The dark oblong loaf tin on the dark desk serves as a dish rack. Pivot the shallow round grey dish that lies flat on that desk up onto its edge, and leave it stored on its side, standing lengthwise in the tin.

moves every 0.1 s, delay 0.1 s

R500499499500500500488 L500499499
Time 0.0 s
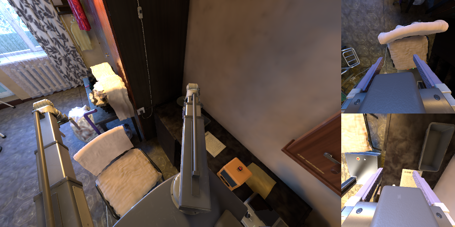C549 R532679402500600500577500564080e529617377 L334679365500600500577500564080e350617345

R499499500
R497499502501502501500
R494499504502504502500
R491499507502505503500 L501499499
R488498511503507504500 L501499498
R485498515505510505500 L501499498
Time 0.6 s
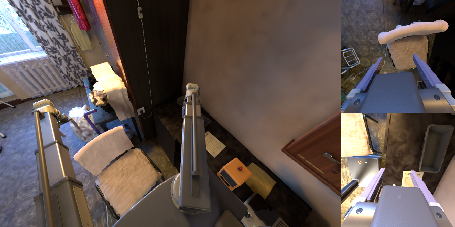C549 R529679404498600502580501560068e528617378 L334679365500600500577500564080e350617345

R481497518506512506500 L501499497
R479496521506514507500 L502499497
R479496524507515507500 L502499496
R479495526507516508500 L503499496
R479494527507516508500 L503499496
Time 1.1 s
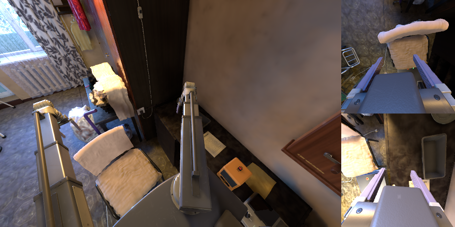C549 R518678416488598515592506538068e524617382 L335679363500600500577500564080e351617344

R481493528508517508500 L503499496
R482492528508517508500 L503499495
R484491528508516509500 L503499495
R485490528508516509500 L503499495
R487489528508516508500 L504499495
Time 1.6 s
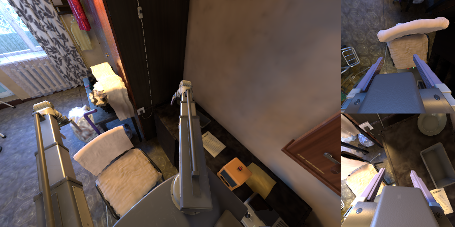C549 R509675430481593531598516512068e521617385 L337679362500600500577500564080e353617342

R489489528507516508500 L504499495
R490488527507516508500 L504499495
R492487527507516508500 L503499495
R493487526508516508500 L503499495
R495487526508517508500 L503499495
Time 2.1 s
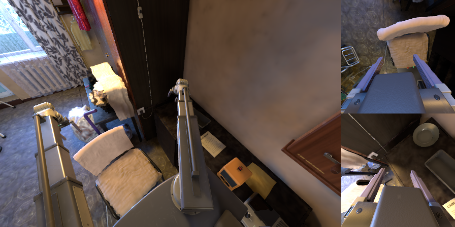C549 R504670445480585549594531486068e517617389 L339679359500600500577500564080e355617340

R496487526508516508500 L504499495
R498486526508516508500 L504499495
R500486524507516508500 L504499495
R501485523507517508500 L504499495
R502485522508517508500 L503499494
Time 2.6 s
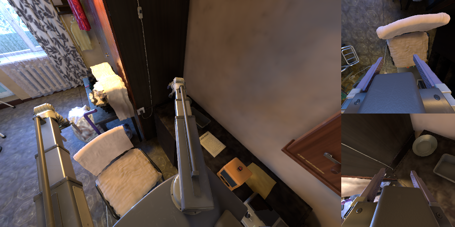C549 R502663459485575565581547464068e512617393 L341679357500600500577500564080e357617337

R503485521508516508500 L503499495
R504485520508516508500 L503499495
R506486519507516508500 L504499495
R507486517507516508500 L504499495
R508486516508517508500 L504499495
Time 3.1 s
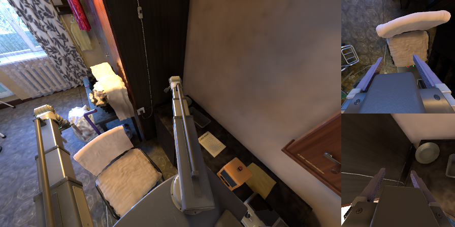C549 R504657471497564577559563450068e508617397 L343679354500600500577500564080e359617335

R508486514508517508500 L504499495
R509487513508517508500 L503499494
R510487512508516508500 L503499495
R511488510508516508500 L503499495
R511488508507517508500 L504499495
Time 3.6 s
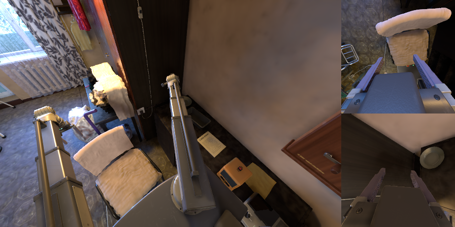C549 R509650479513554584533577446068e504617401 L345679352500600500577500564080e361617333

R511489507507517508500 L504499495
R512489506508517508500 L503499496
R512490504508516508500 L502499496
R512492502507516508500 L502499496
R511492501507515507500 L502499496
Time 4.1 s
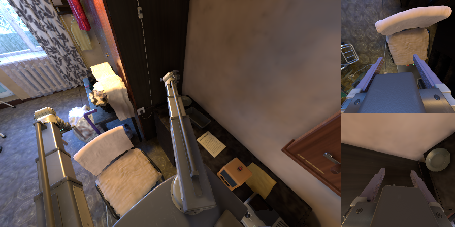C549 R515645483531546583505587451068e499617405 L346679350500600500577500564080e362617331

R509493500506513507500 L502499497
R507495499505512506500 L502499497
R506496498504510505500
R505496498504508504500 L501499498
R505496498503506503500 L501499498
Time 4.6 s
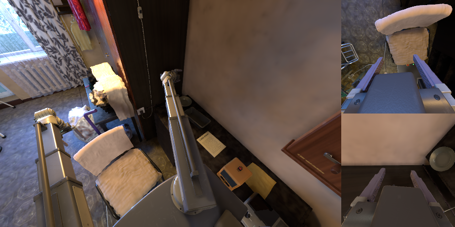C549 R519643483545542579484591461068e495617409 L347679349500600500577500564080e363617329

R504497499502505502500
R502498499501503501500
hold
hold
hold
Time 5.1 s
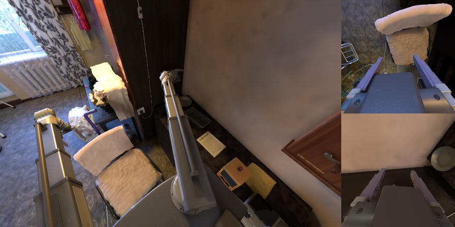C549 R521642483549541577478591465068e494617410 L348679349500600500577500564080e363617329

hold
R500498498 L500499499
L500499498
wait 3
R500500499 L500500500
R500502499 L500503500
R500506499e500508500 L500507499e500508500
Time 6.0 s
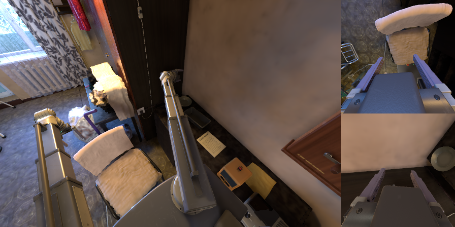C549 R521642482549541577478591465068e494617409 L348679348500600500577500564080e363617329

R500510499e500512500 L500511499e500512499
R500514499e500515500 L500514499e500515500
R500517499e500518500 L500518499e500518500
R500521499e500521501 L500522499e500521500
R500524499e500522501 L500525499e500522500
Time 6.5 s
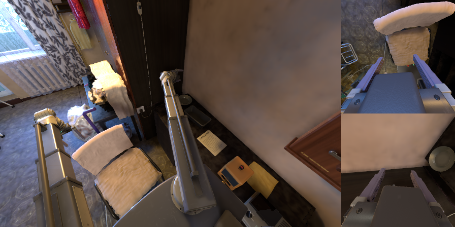C549 R521642482549541577478591465068e494617409 L348679348500600500577500564080e363617329

R500527499e501522502 L500528500e500522500
R500527499e501522502 L500528500e500522500
R500525500e500522502 L500529499e500522500
R501523500e500522501 L500528499e500522500
R501524499e500522501 L500528499e500522500
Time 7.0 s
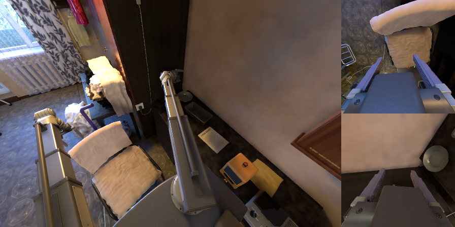C549 R521643482549542576478591464068e495618410 L348679348500600500577500564080e364618329

R500524499e500522500 L500528499e500522500
R500523499e499522500 L500528499e500522500
R500523499e499523500 L500528500e500523500
R500524499e500522500 L500528500e500522500
R500524499e500522501 L500528499e500522500
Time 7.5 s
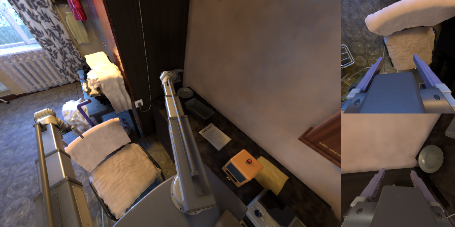C549 R521643482549542576478591464068e495617410 L348679348500600500577500564080e363617329

R500524499e500522501 L500528499e500522500
R500524499e500522501 L500529499e500522500
R500524499e500522501 L500529500e500522500
R500524499e500522501 L500529500e500522500
R500522499e499522500 L500527499e500522500
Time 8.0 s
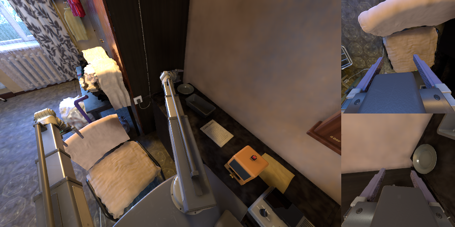C549 R521643482549543576478591464068e495617410 L348679348500600500577500564080e363617329

R500522500e499522501 L500527499e500522500
R500525500e500522501 L500529499e500522500
R500525499e500522501 L500528500e500522500
R500523499e500522500 L500528500e500522500
R500523499e499522500 L500528499e500522500
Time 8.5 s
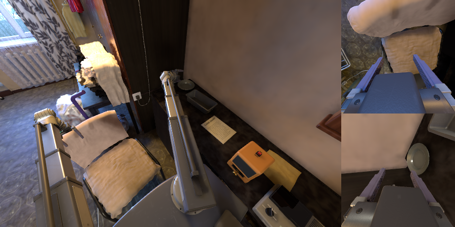C549 R521643482549543576478590464068e495617410 L348679348500600500577500564080e363617329

R500524499e500522501 L500529499e500522499
R500524499e500522501 L500528499e500522500
R500523500e500522501 L500527500e500522500
R500524500e500523501 L500529500e500523500
R500523499e499522500 L500527499e500522500
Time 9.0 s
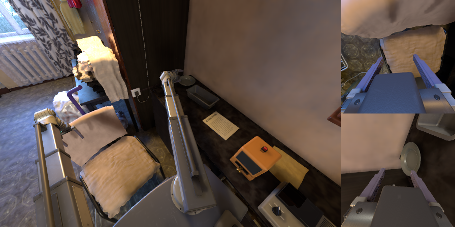C549 R521643482549542576478591464068e495617410 L348679348500600500577500564080e363617329

R500523499e500522500 L500527499e500522500
R500521499e499522500 L500526499e500522500
R500519500e499522500 L500523500e500522500
R500515499e499519499 L500518500e500519500
R500510499e499513500 L500512500e500513500
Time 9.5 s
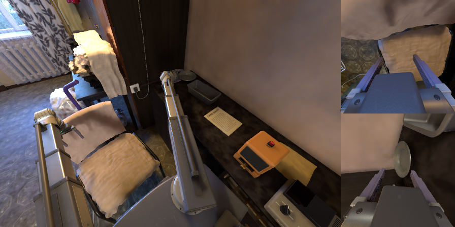C549 R521643482549541577478591465068e495617409 L348679348500600500577500564080e364617329

R500506499e499508500 L500506499e500508500
Re499504501 L500503499e500504500
Le500501500
hold
hold
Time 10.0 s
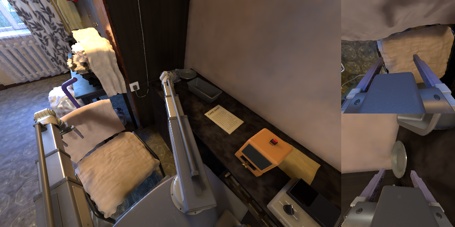C549 R521642482549541577478591465068e495617409 L348679348500600500577500564080e363617329

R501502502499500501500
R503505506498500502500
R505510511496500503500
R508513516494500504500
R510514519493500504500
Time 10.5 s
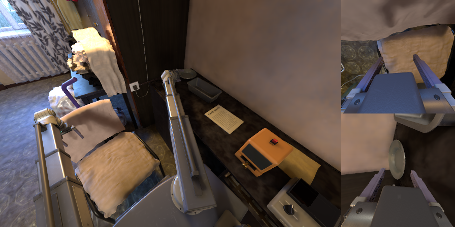C549 R523646487547547574475588460068e497617415 L348679348500600500577500564080e364617329

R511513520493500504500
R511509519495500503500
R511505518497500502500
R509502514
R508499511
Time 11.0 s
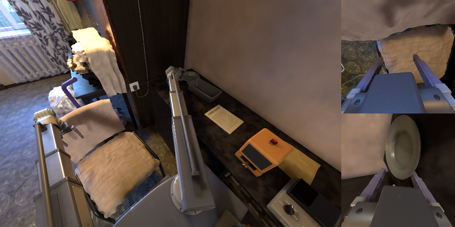C549 R529651497545555570471583453068e503617428 L348679348500600500577500564080e363617329

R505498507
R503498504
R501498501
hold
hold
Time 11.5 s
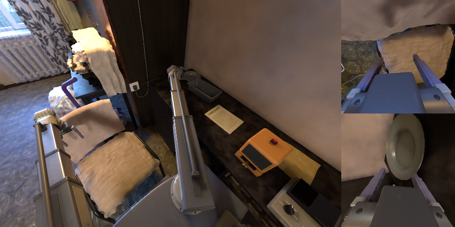C549 R530651499545555570471584454068e504617430 L348679348500600500577500564080e363617329

R500498495500503500500
R501497489501506500500
R504497483501508500500
R509498480500509500500
R513499483500509500500
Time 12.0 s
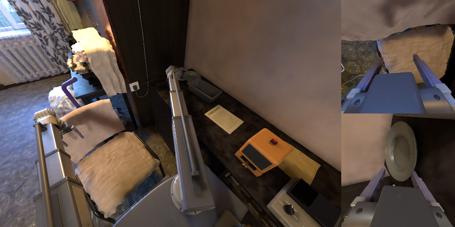C549 R531651494551554567467584457068e502617428 L348679348500600500577500564080e363617329

R514500489499508500500
R511500494499505500500
R507499498500503500500
hold
hold
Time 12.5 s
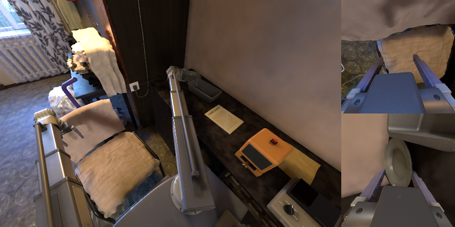C549 R537651490558555561462584460068e503617427 L348679348500600500577500564080e363617329

R500499499
hold
R500499499500500500460
R500499499500500500460
R500499499500500500460
R500498500500500500460
R500498500500500500460
R500498499500500500460
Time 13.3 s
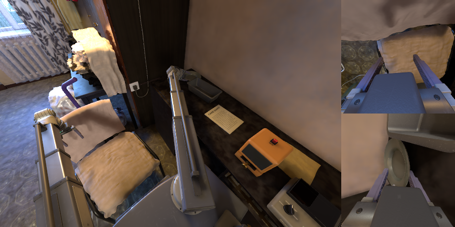C549 R537651490558555560462583460047e503617427 L348679348500600500577500564080e363617329

R500498499500500500462
hold
hold
hold
hold
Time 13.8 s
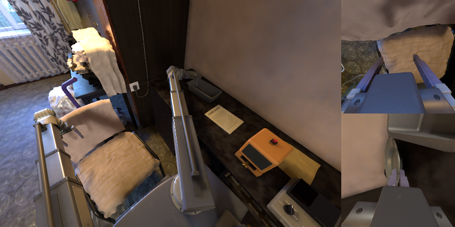C549 R537651490558555560462583460004e503617427 L348679348500600500577500564080e363617329

hold
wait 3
R500497499500500499500
R500497499499499498500
R499497499497498495500
R500496499494497493500
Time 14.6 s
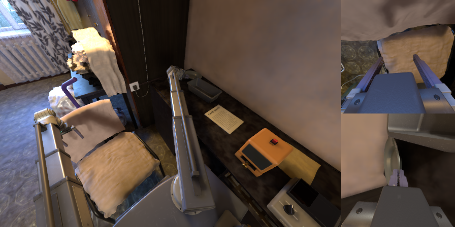C549 R537652490558556560463583458004e503617428 L348679348500600500577500564080e363617329

R500495500492496490500
R500494501491495489500
R500493501490494487500
R500492502490493487500
R499492502490494486500
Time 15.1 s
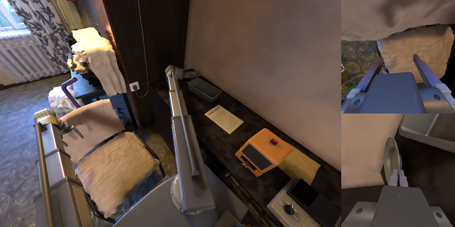C549 R537651491563554556481580444004e501617430 L348679348500600500577500564080e363617329

R498491502490494486500
R498490503490494486500
R498490503490494486500
R498490504490494486500
R499489504490494486500
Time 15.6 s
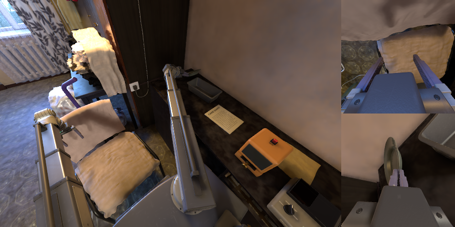C549 R536648493569549553507568427004e497617434 L348679348500600500577500564080e363617329

R498488505490494486500
R497488506490494486500
R497488506490494486500
R497489506490493486500
R496489507489493486500
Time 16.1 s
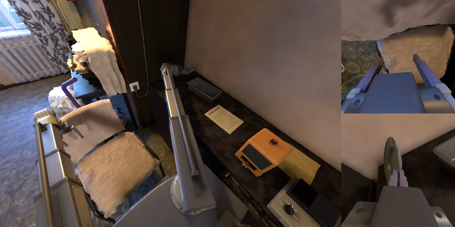C549 R535643496574542552531548418004e493617438 L348679348500600500577500564080e363617329

R495490507489494486500
R495490507489494487500
R496491508489493487500
R495491508489493487500
R495492509489493487500
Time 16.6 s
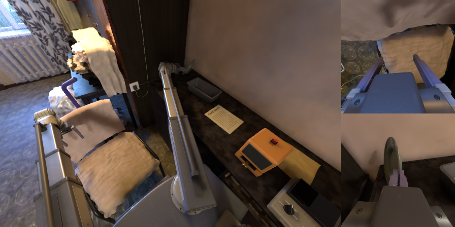C549 R533639500577535554550521416004e489617442 L348679348500600500577500564080e364617329

R495493508490493488500
R495493507491494490500
R496494506492495491500
R497495504494496493500
R498496502496497495500
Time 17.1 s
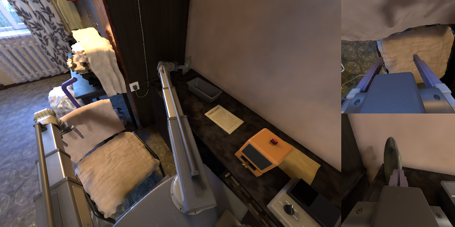C549 R530636505577530557561493421004e487617444 L348679348500600500577500564080e364617329

R499497501498498497500
R499497500
hold
hold
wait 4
R500496499 L500497499
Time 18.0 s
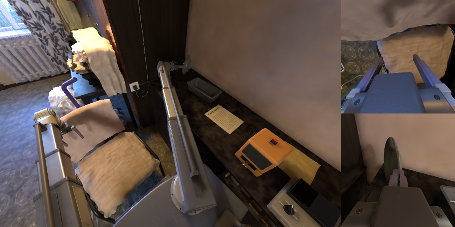C549 R529636505576530558563488423004e486617444 L348679348500600500577500564080e363617329

R500491499e500494500 L500493499e500494500
R500484499e500487500 L500486499e500487500
R500476499e499481500 L500479499e500481500
R500470499e499478500 L500473499e500478500
R500466499e498477499 L500469499e500477500
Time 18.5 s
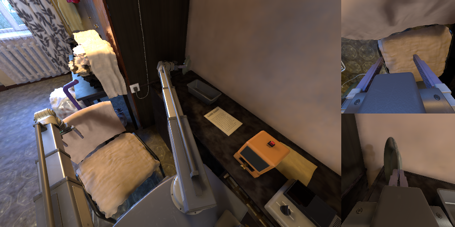C549 R529636505576530558563488423004e487618444 L348679348500600500577500564080e363618329

R500467499e498478499 L500469499e500478500
R500471499e499478499 L500470499e500478500
R500471499e499478499 L500470499e500478500
R500470499500500500500e499477499 L500469499e500477500
R500470498e499478499 L500469499e500478500
